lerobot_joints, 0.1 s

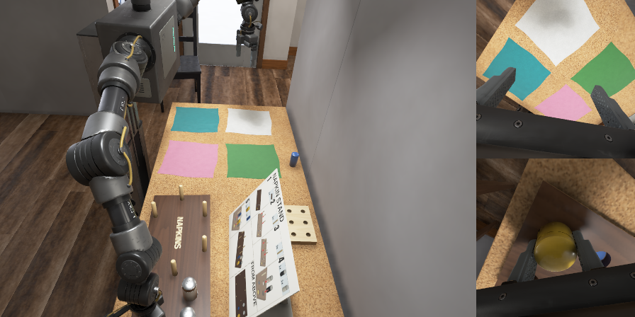R joints 64 82 -128 59 -29 24 33, 222 -785 49, -1 0 -100, -77 64 0, 49. L joints 128 43 -119 129 -71 19 -152, 420 291 381, 0 0 -100, 57 -82 0, 110. Torso joints 869. Base. Camera 426 -1098 934, 0 76 -65, 100 5 6
{"right_j1.pos": 63.5, "right_j2.pos": 81.8, "right_j3.pos": -128.0, "right_j4.pos": 59.4, "right_j5.pos": -28.7, "right_j6.pos": 23.8, "right_j7.pos": 33.0, "right_grip.pos": 45, "left_j1.pos": 127.6, "left_j2.pos": 42.8, "left_j3.pos": -119.2, "left_j4.pos": 129.4, "left_j5.pos": -71.5, "left_j6.pos": 19.4, "left_j7.pos": -152.2, "left_grip.pos": 100, "t1.pos": 869.0, "forward.pos": 0.0, "left.pos": 0.0, "turn_left.pos": 0.0}

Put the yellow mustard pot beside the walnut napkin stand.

{"right_j1.pos": 63.3, "right_j2.pos": 81.7, "right_j3.pos": -128.0, "right_j4.pos": 59.2, "right_j5.pos": -28.5, "right_j6.pos": 23.9, "right_j7.pos": 33.0, "right_grip.pos": 62, "left_j1.pos": 127.6, "left_j2.pos": 42.8, "left_j3.pos": -119.2, "left_j4.pos": 129.4, "left_j5.pos": -71.5, "left_j6.pos": 19.4, "left_j7.pos": -152.2, "left_grip.pos": 100, "t1.pos": 869.1, "forward.pos": 0.0, "left.pos": 0.0, "turn_left.pos": 0.0}
